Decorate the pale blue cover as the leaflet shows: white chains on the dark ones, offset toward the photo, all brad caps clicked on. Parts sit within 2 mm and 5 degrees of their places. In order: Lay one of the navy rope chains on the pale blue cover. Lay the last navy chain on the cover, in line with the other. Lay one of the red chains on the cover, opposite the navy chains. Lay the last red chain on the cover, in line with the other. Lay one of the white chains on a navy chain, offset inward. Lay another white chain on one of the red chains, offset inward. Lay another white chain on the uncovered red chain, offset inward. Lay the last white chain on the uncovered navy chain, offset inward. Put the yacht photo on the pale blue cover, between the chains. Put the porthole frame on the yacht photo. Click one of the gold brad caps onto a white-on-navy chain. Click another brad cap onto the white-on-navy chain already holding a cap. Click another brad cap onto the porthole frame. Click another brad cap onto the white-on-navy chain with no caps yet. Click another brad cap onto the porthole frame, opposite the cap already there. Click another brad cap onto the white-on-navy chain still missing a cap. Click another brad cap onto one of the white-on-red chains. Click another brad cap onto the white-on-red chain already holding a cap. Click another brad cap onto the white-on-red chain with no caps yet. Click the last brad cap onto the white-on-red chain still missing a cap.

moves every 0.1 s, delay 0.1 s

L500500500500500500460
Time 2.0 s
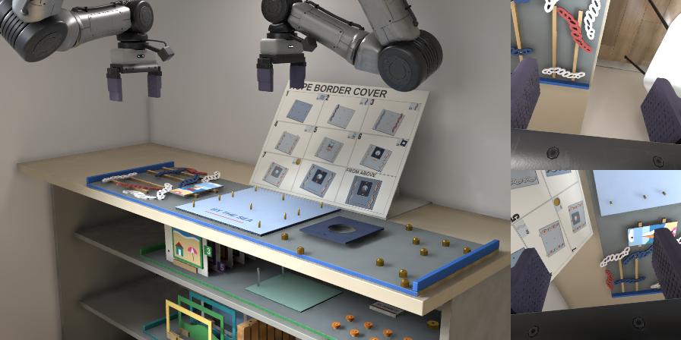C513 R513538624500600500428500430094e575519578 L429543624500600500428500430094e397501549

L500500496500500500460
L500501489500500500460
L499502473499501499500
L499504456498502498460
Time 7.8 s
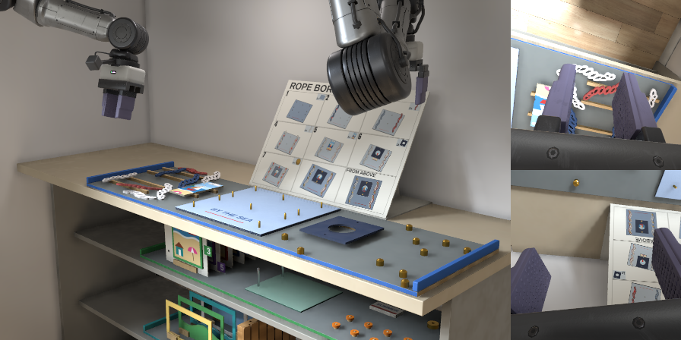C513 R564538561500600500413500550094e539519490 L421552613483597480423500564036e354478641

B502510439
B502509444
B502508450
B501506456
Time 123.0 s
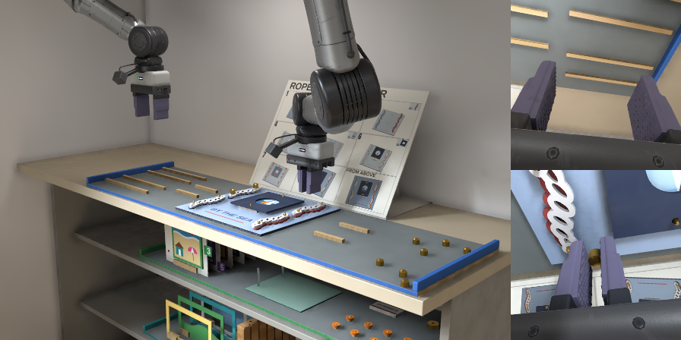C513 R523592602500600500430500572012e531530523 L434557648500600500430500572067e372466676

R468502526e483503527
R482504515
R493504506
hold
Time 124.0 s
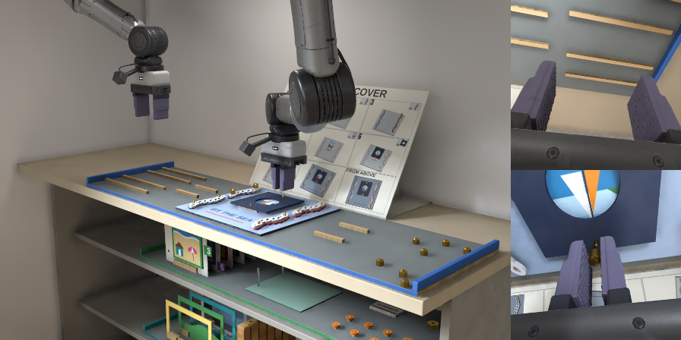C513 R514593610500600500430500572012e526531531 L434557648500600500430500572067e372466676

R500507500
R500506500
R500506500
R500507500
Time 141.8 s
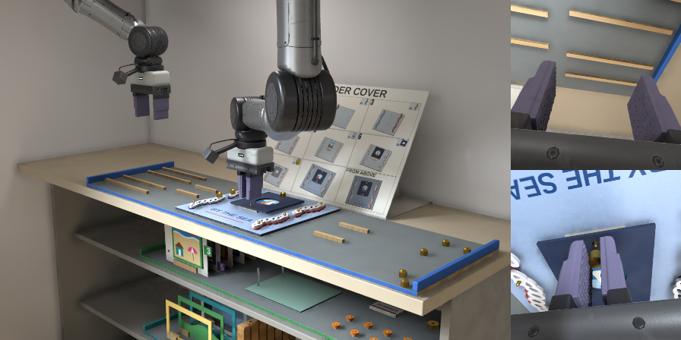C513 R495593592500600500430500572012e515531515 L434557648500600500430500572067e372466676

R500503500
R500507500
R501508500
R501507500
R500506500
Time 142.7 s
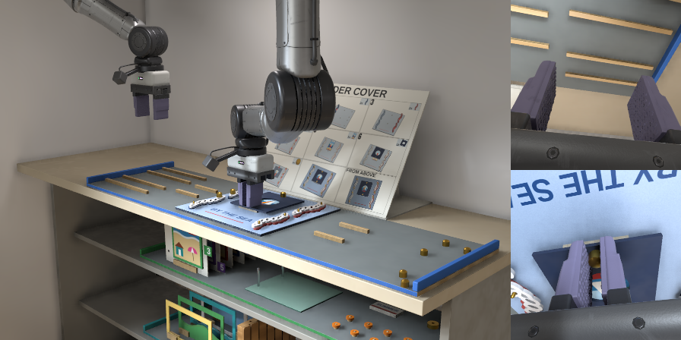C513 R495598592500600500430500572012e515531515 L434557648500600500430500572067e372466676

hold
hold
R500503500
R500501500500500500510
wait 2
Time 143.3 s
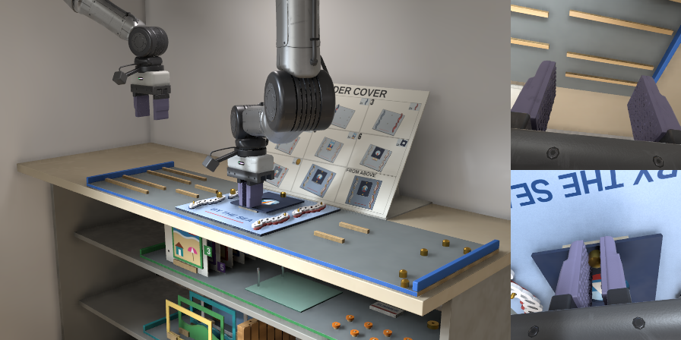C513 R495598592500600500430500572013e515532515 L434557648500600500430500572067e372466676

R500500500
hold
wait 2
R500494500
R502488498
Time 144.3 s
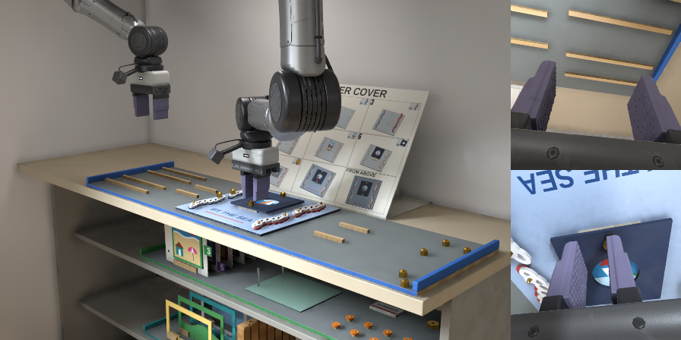C513 R499592588500600500431500572022e518531510 L434557648500600500430500572067e372466676

R549499458e536484459
R550499458
R549499459
R549500458
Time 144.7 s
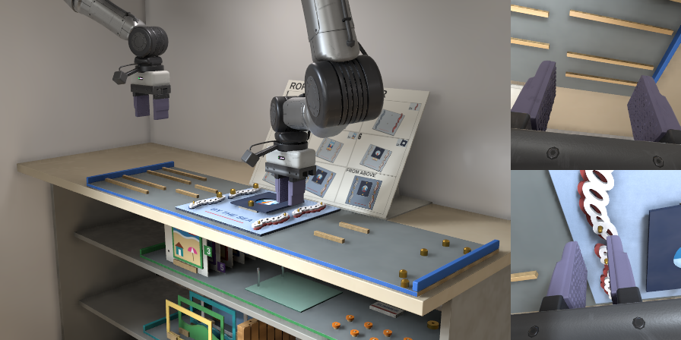C513 R518591572500600500430500572022e532525494 L434557648500600500430500572067e372466676

R549500458
R550499458
R549499458e532467470
R550499458
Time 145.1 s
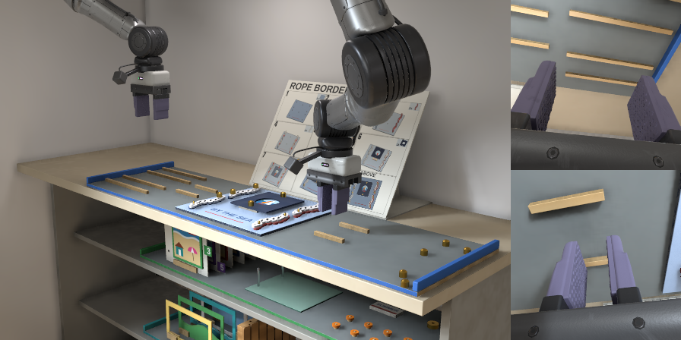C513 R538591554500600500430500572022e544514479 L434557648500600500430500572067e372466676

R550499458
R549499458
R547498459
R545498461
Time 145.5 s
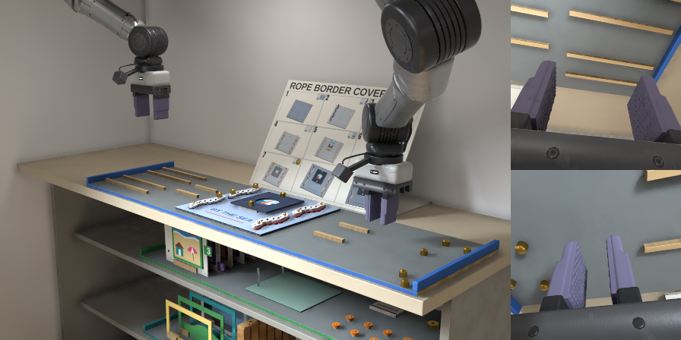C513 R560590535500600500430500572022e558496467 L434557648500600500430500572067e372466676

R534499472
R520500483
R508500493
R502500498
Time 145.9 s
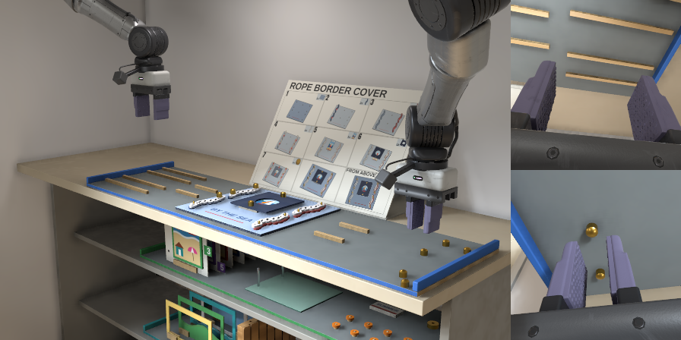C513 R572590525500600500430500572022e561490464 L434557648500600500430500572067e372466676

hold
hold
R500504500
R500509500
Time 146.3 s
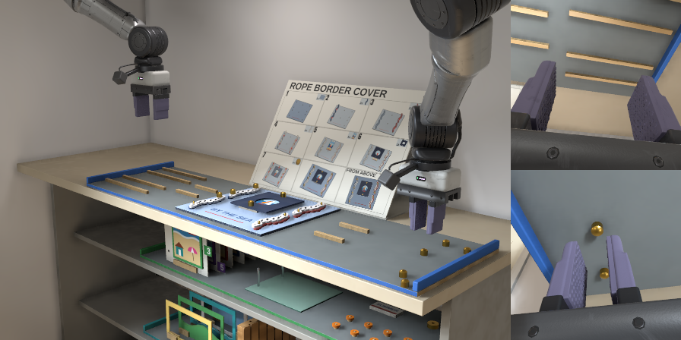C513 R573590524500600500430500572022e562490464 L434557648500600500430500572067e372466676

R499517500
R498522501
R499521500
R500516500
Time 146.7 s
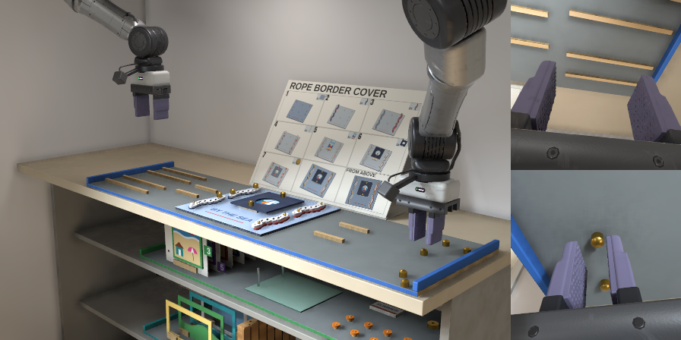C513 R573596524500600500430500572022e560494466 L434557648500600500430500572067e372466676

R500510500
R500506500
hold
hold
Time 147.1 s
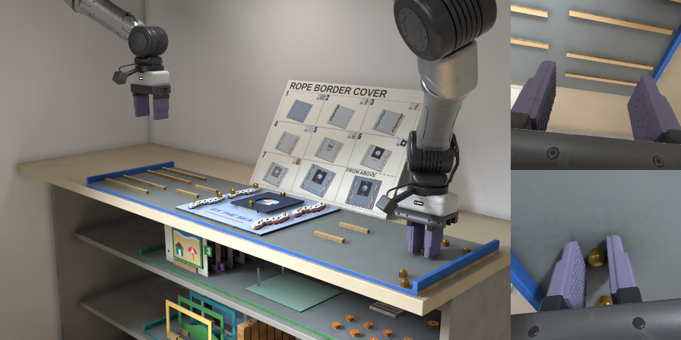C513 R572601524500600500430500572022e558497468 L434557648500600500430500572067e372466676

hold
R500500500500500500478
hold
hold
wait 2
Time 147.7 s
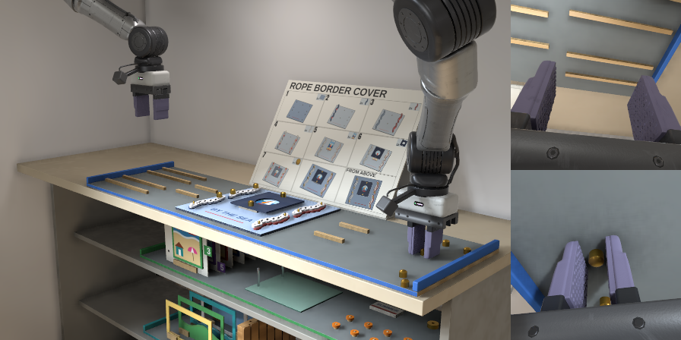C513 R572601524500600500430500572016e558497468 L434557648500600500430500572067e372466676

hold
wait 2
R500494500
R499486500
R496478503
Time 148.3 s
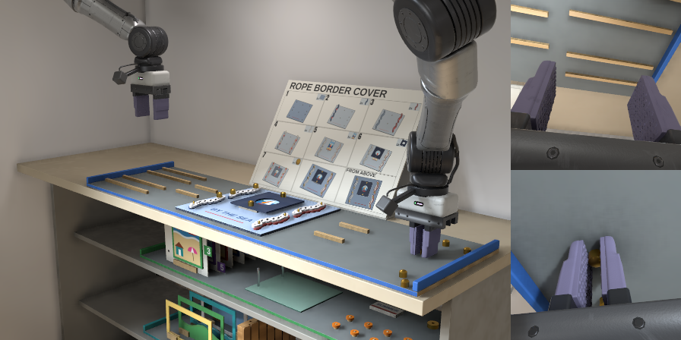C513 R572601524500600500430500572012e558497468 L434557648500600500430500572067e372466676

R488476507
R471484518
R456493528
R445500536
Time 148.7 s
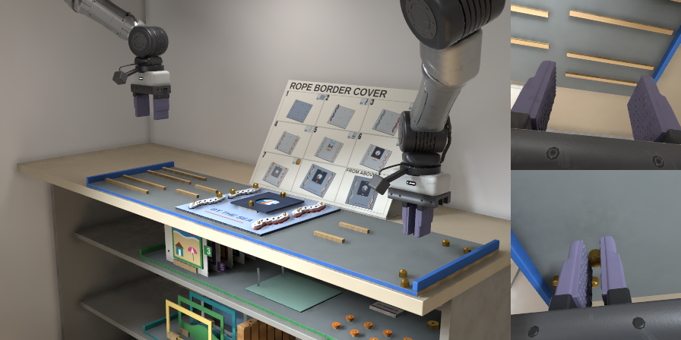C513 R567592527500600500430500572012e558494465 L434557648500600500430500572067e372466676

R443500538e475531516
R443500538e473532519
R443500537
R443501537
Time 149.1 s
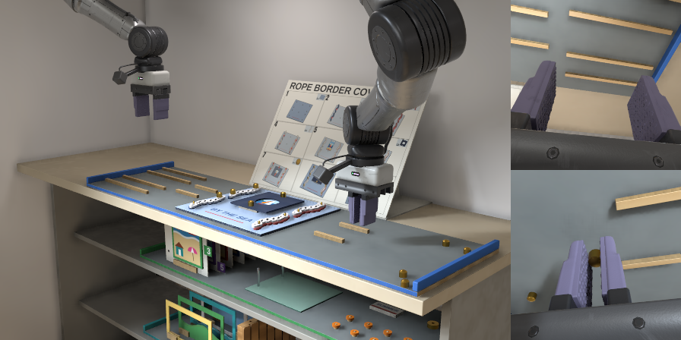C513 R545592543500600500430500572012e548506471 L434557648500600500430500572067e372466676

R442500537
R443500537
R443501537
R443501537e463523534
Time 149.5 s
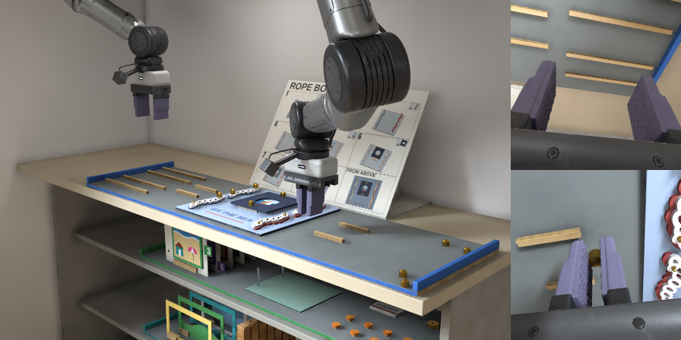C513 R521592558500600500430500572012e533519482 L434557648500600500430500572067e372466676

R443500538e463520536
R443499537e461517537
R442500537e459514538
R443500537e460510539
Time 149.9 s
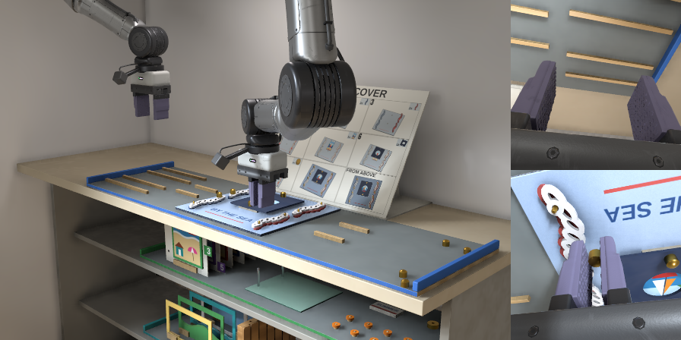C513 R498592574500600500430500572012e518527497 L434557648500600500430500572067e372466676

R444500537e460507540
R444499537e461504541
R447500534e463500540
R461502526e473498531
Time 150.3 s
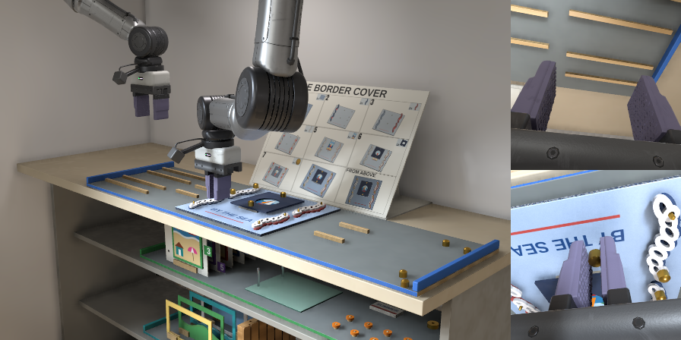C513 R475592589500600500430500572012e501531514 L434557648500600500430500572067e372466676

R476504515
R490504506
hold
hold
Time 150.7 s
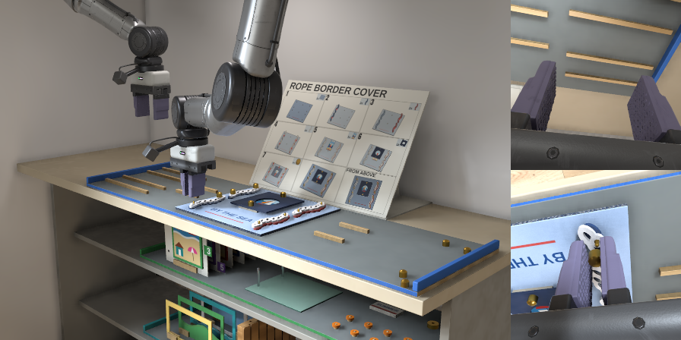C513 R463593597500600500430500572012e493530523 L434557648500600500430500572067e372466676

hold
hold
R500503500
R500506500
R501508500
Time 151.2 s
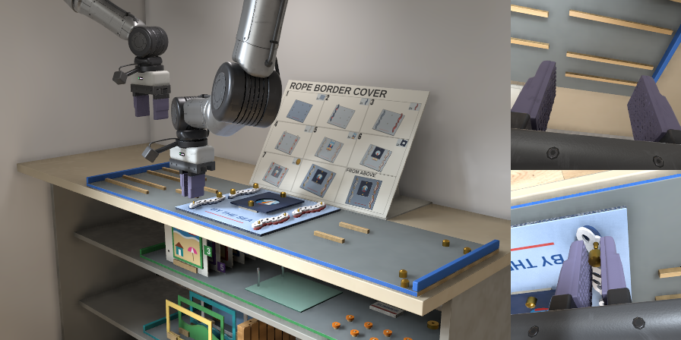C513 R463595597500600500430500572012e493530523 L434557648500600500430500572067e372466676

R501507500
R500507500
R499507500
R500506500
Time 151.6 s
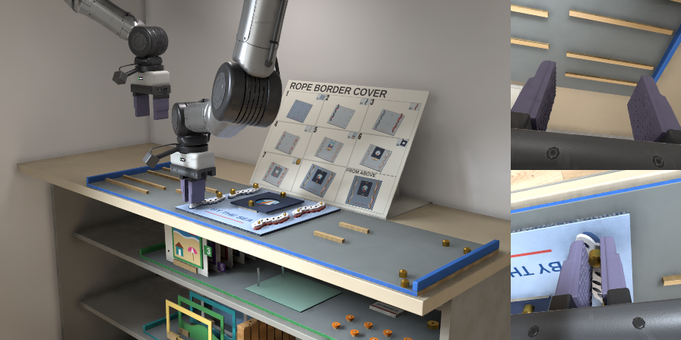C513 R463597597500600500430500572012e493530524 L434557648500600500430500572067e372466676

R500505500
R500505500
hold
hold
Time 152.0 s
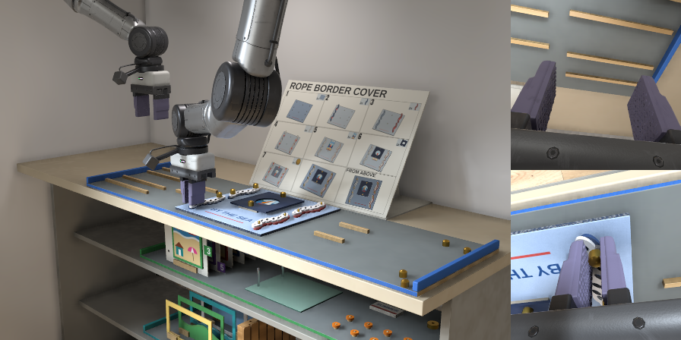C513 R463598597500600500430500572012e493530524 L434557648500600500430500572067e372466676

R500503500
R500501500500500500510
hold
hold
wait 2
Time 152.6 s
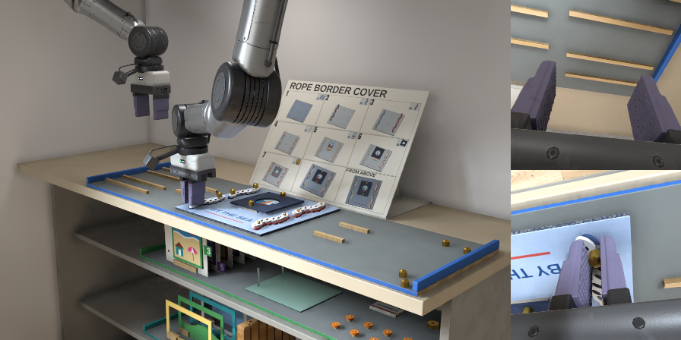C513 R463598597500600500430500572015e493530524 L434557648500600500430500572067e372466676

hold
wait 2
R500493499
R503487498
R515485492
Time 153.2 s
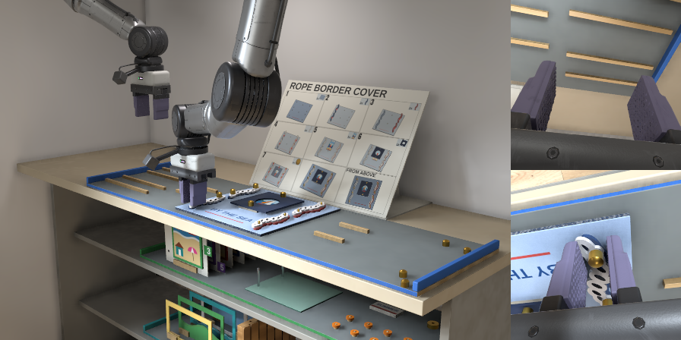C513 R463597597500600500430500572022e493530524 L434557648500600500430500572067e372466676

R530488485
R546492478e532503471
R556497473e540501467
R562499471e543498466
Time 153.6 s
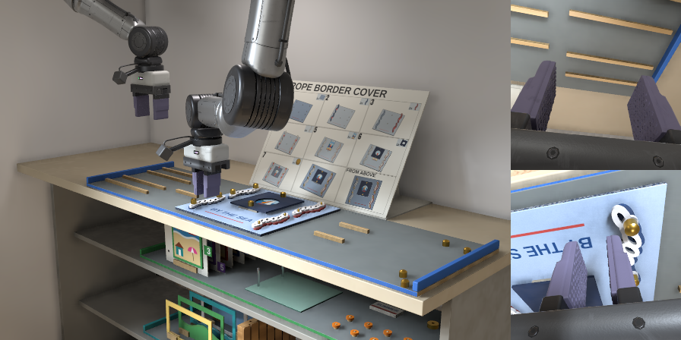C513 R477592590500600500430500572022e504531512 L434557648500600500430500572067e372466676

R562500470e542494466
R562500471e541492467
R562499471e541489468
R561499471e540486470
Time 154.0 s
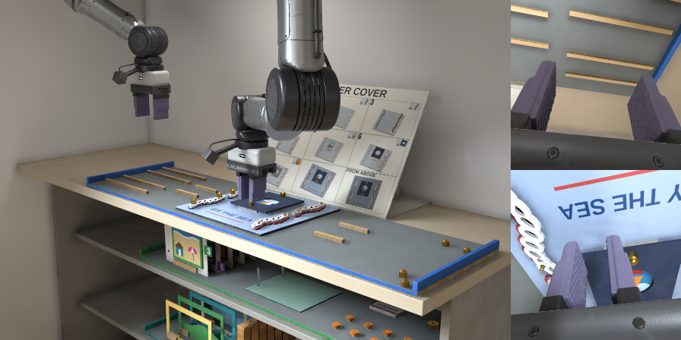C513 R499591579500600500430500572022e517529501 L434557648500600500430500572067e372466676

R561499471e540483471
R561500471e539481472
R561499471e537479474
R560499471e536477476
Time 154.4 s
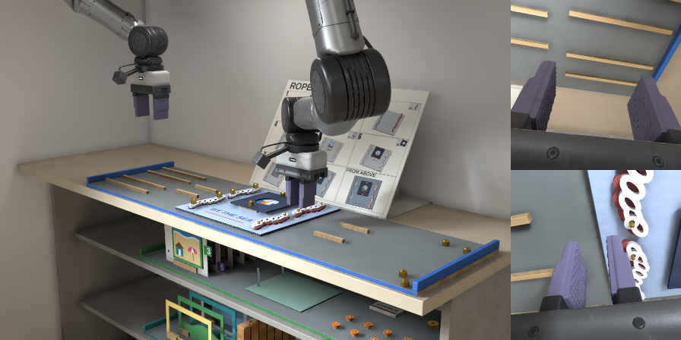C513 R524591567500600500430500572022e534522489 L434557648500600500430500572067e372466676

R561499471
R561500470
R561499471
R561499470
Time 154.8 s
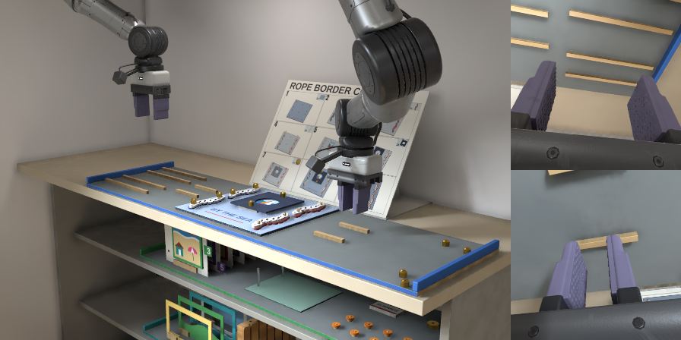C513 R549591555500600500430500572022e548512479 L434557648500600500430500572067e372466676

R561499471
R559499471
R556499473
R542499480
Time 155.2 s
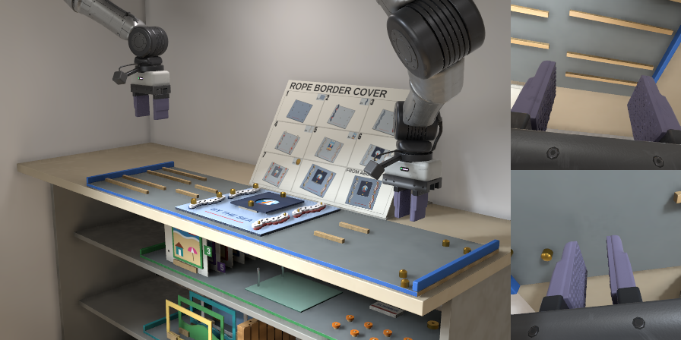C513 R573590542500600500430500572022e558502474 L434557648500600500430500572067e372466676

R526499487
R510500495
hold
hold
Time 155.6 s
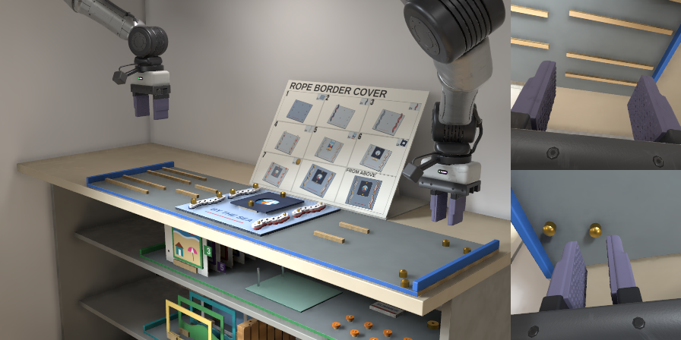C513 R586590536500600500430500572022e563498473 L434557648500600500430500572067e372466676

hold
R500500500
R500501500
R500504500
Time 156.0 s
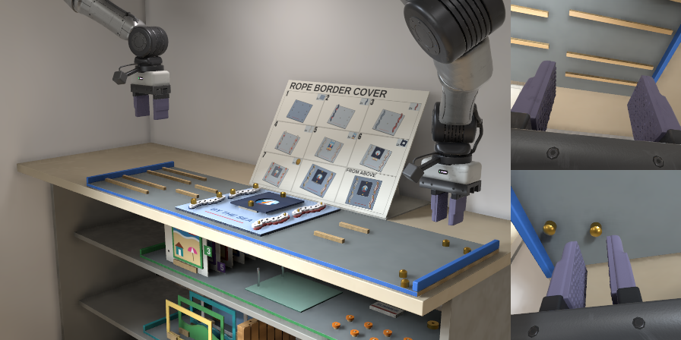C513 R586590536500600500430500572022e563498473 L434557648500600500430500572067e372466676

R500508500
R500516500
R500522500
R499522500
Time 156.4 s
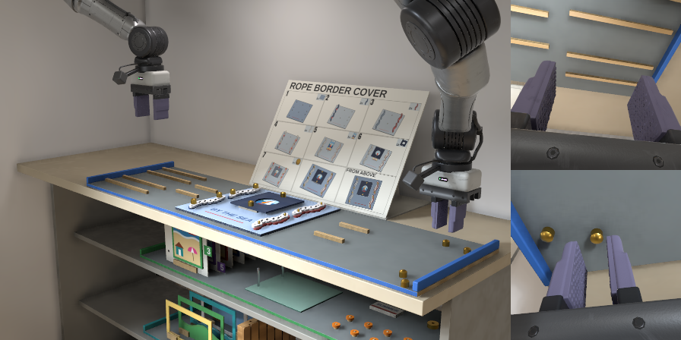C513 R586596536500600500430500572022e561501475 L434557648500600500430500572067e372466676

R499517500
R500510500
R501506500
hold
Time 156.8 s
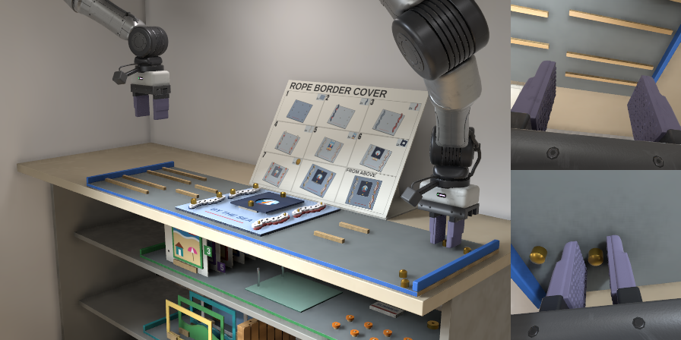C513 R586601536500600500430500572022e560504477 L434557648500600500430500572067e372466676

hold
hold
R500500500500500500478
hold
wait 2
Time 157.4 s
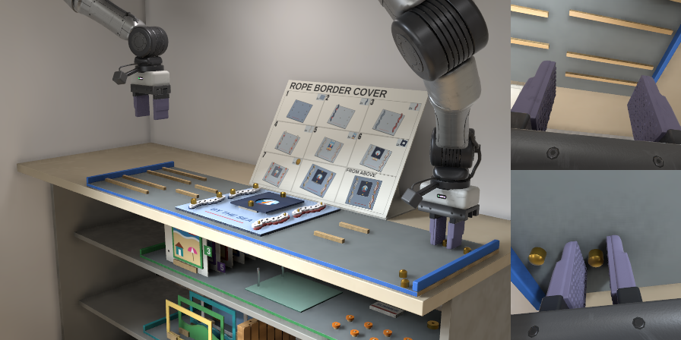C513 R586601536500600500430500572019e560504478 L434557648500600500430500572067e372466676

hold
hold
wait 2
R500495500
R500488500
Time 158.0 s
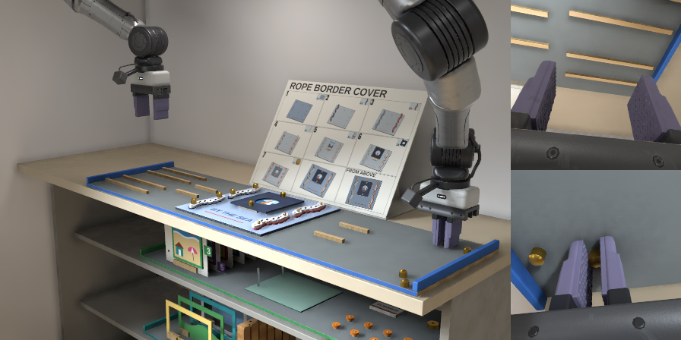C513 R586601536500600500430500572012e560504478 L434557648500600500430500572067e372466676

R498480502
R494476506
R483482518
R472491530500500500500
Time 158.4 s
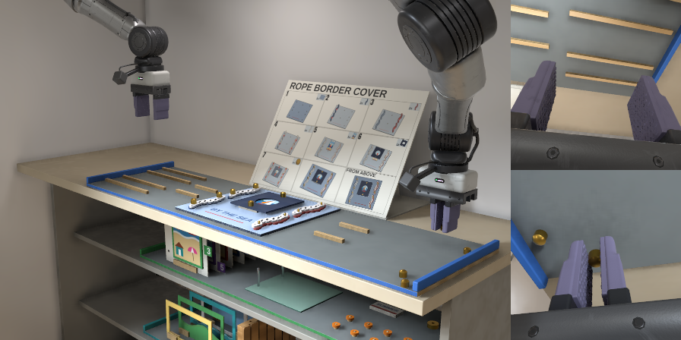C513 R584593538500600500430500572012e561501475 L434557648500600500430500572067e372466676

R462498541
R459500544
R458500546e486525527
R458500546
